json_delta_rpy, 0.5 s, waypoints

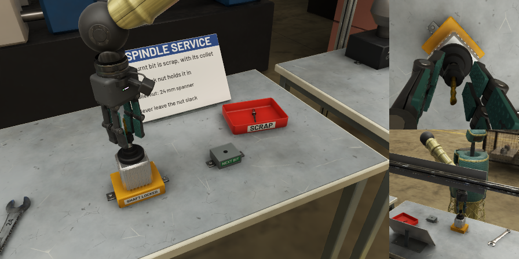R 704 -103 177, 0 1 -100, -10 100 1, 36. Base. Camera 203 180 568, 58 -57 -58, -73 -68 -5

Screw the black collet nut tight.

{"arm": {"position": {"x": -0.6, "y": 0.5, "z": -0.5}, "rotation": {"roll": 0.1, "pitch": -0.1, "yaw": 12.7}}, "base": {"forward": 0.1, "left": 0.0, "turn_left": 0.0}}
